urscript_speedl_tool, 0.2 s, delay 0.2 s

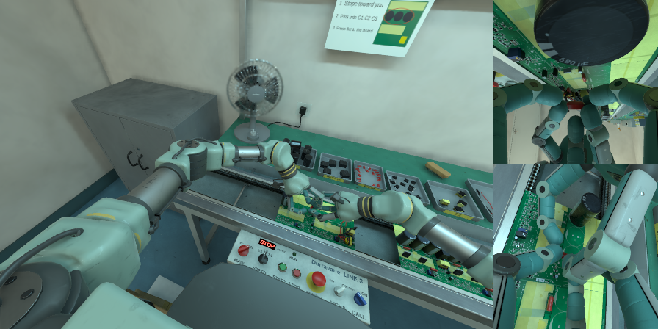R 254 548 382, -62 64 46, 56 -4 83, 11, tips 0 -25 147, 7 4 147, -6 4 146. L 241 558 380, 56 74 -38, 20 32 93, 31, tips 0 24 132, 20 -12 133, -20 -12 132. Base. Head 22 42. Camera 680, 2 68 73, 100 -3 0

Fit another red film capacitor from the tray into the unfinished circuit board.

speedl(in_tool([0.000, 0.000, 0.000, 0.00, 0.00, 0.00]), a=5) # right
rq_move(255) # right
set_thumb([0.000, 0.000, 0.000]) # right
set_index([0.000, 0.000, 0.000]) # right
set_middle([0.000, 0.000, 0.000]) # right
speedl(in_tool([-0.002, -0.001, -0.067, 0.00, 0.00, 0.00]), a=5) # left
rq_move(167) # left
set_thumb([0.000, 0.000, 0.000]) # left
set_index([0.000, 0.000, 0.000]) # left
set_middle([0.000, 0.000, 0.000]) # left
set_base([0.000, 0.000, 0.00])
set_head([0.00, 0.00])
